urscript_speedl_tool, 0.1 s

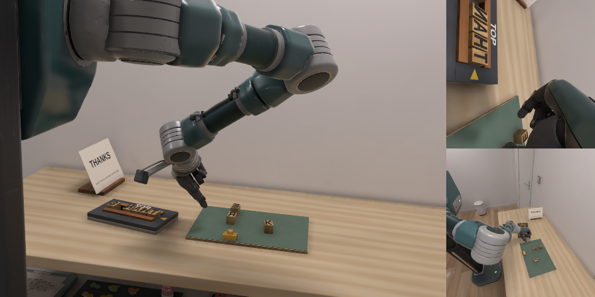R -37 437 1192, 50 84 22, -39 -1 92, 23, tips 15 21 124, 15 73 125, 6 44 74, -10 40 66, -21 39 59. Base. Camera 1363, 1 25 97, 100 -5 0

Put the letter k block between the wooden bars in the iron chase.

speedl(in_tool([-0.066, -0.054, 0.040, -0.37, 0.01, -0.60]), a=5)
rq_move(195)
set_thumb([0.000, 0.000, 0.000])
set_index([0.000, 0.000, 0.000])
set_middle([0.000, 0.000, 0.000])
set_ring([0.000, 0.000, 0.000])
set_little([0.000, 0.000, 0.000])
set_base([0.000, 0.000, 0.00])
